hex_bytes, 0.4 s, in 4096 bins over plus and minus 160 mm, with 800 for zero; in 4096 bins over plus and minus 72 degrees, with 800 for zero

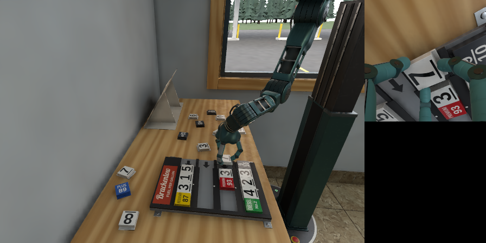R 177 526 669, -1 100 0, 40 0 -91, 50, tips 0 -34 152, 25 14 151, -32 18 152. Base. Camera 573, -1 47 89, 100 1 0

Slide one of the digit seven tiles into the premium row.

8007F68998147FE801C348008008008008008008007F37F4800800800
